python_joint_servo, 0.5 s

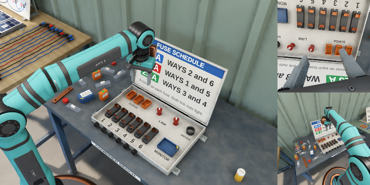R joints 34 -6 91 0 95 -33, 493 -294 247, -1 0 -100, 3 100 0, 62. Camera -330 -598 1032, 67 26 -70, 35 -94 -1
arm.servo_j([0.596, -0.112, 1.591, -0.002, 1.665, -0.571])
arm.gripper.move(0.062)

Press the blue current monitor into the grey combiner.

arm.servo_j([0.349, -0.207, 1.765, 0.000, 1.585, -0.121])
